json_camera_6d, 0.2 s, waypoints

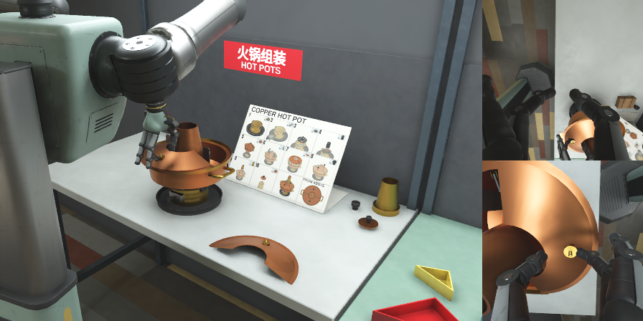R -245 -25 1388, 6 88 47, -65 39 -65, 44, tips 0 -33 145, 23 78 145, 0 29 147, -23 84 143. L -563 -189 1472, 0 91 41, 63 -32 71, 21, tips 0 20 145, 23 -102 129, 0 -19 146, -23 -103 129. Base. Camera 748, 1 -92 -40
{"right": {"position": [-0.245, -0.025, 1.388], "rotation": [0.755, 0.269, -0.598, -0.654, 0.389, -0.649], "gripper": 0.044, "thumb": [0.000, -0.033, 0.145], "index": [0.023, 0.078, 0.145], "middle": [0.000, 0.029, 0.147], "ring": [-0.023, 0.084, 0.143]}, "left": {"position": [-0.563, -0.189, 1.472], "rotation": [-0.779, -0.257, 0.572, 0.627, -0.319, 0.711], "gripper": 0.021, "thumb": [0.000, 0.020, 0.145], "index": [0.023, -0.102, 0.129], "middle": [0.000, -0.019, 0.146], "ring": [-0.023, -0.103, 0.129]}, "base": [0.000, 0.000, 0.000]}

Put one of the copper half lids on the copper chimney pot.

{"right": {"position": [-0.245, -0.025, 1.389], "rotation": [0.755, 0.270, -0.598, -0.654, 0.390, -0.649], "gripper": 0.045, "thumb": [0.000, -0.034, 0.145], "index": [0.023, 0.079, 0.145], "middle": [0.000, 0.030, 0.147], "ring": [-0.023, 0.085, 0.142]}, "left": {"position": [-0.563, -0.189, 1.472], "rotation": [-0.779, -0.258, 0.572, 0.627, -0.318, 0.711], "gripper": 0.022, "thumb": [0.000, 0.020, 0.145], "index": [0.023, -0.102, 0.129], "middle": [0.000, -0.019, 0.146], "ring": [-0.023, -0.103, 0.129]}, "base": [0.000, 0.000, 0.000]}
